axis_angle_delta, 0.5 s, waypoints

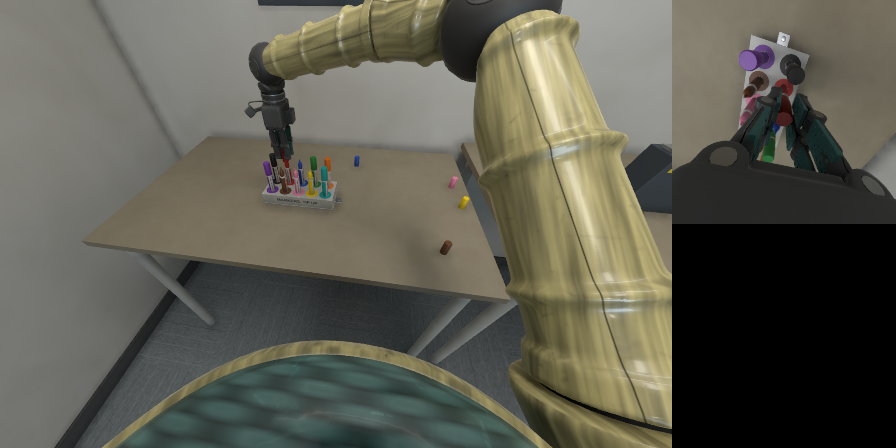R 762 273 161, 1 0 -100, 100 -1 1, 17. Base. Camera 129 12 518, 68 10 -72, 14 -99 0

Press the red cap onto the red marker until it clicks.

position: 0.1 -0.1 -2.8; rotation: 0.72 0.64 -0.27 0.1; gripper: 0.1
base: 0.0 0.0 0.0
